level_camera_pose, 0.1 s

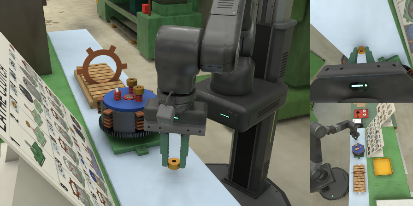R 38 388 553, 0 100 1, -99 -1 16, 23. Base. Camera 429, 0 43 90, 100 0 0
R510597388500600501401499516023 B500500500

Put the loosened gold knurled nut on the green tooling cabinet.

R510602388500600500401500516036
